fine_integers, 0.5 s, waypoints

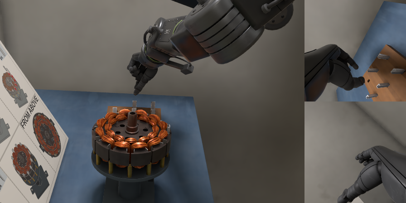R 587 -85 389, 58 81 12, 81 -59 5, 81, tips 13 -10 103, 18 89 104, 3 90 105, -11 90 102, -24 88 86. L 441 -89 93, 41 6 -91, -7 100 4, 11, tips 13 -23 104, 13 -56 105, 5 -37 63, -8 -34 56, -18 -32 50. Base. Camera 364 899 572, 3 -89 -46, -100 -7 6
58666,-8526,38948,-15256,-8342,-17667,8060,1253,-1035,10329,1775,8899,10427,330,8962,10528,-1055,8990,10218,-2363,8785,8575,44147,-8938,9277,-822,27137,745,1079,1297,-2295,10409,1299,-5614,10509,540,-3654,6259,-815,-3354,5550,-1795,-3246,5040,0,0,0

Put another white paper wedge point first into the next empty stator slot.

58669,-8504,38947,-15264,-8361,-17654,8060,1252,-1034,10330,1776,8898,10428,330,8961,10529,-1056,8989,10218,-2363,8784,8576,44464,-10100,6353,-814,27075,696,1067,1331,-2304,10491,1275,-5619,10495,534,-3667,6187,-818,-3365,5523,-1743,-3324,5020,-18,-5,-1
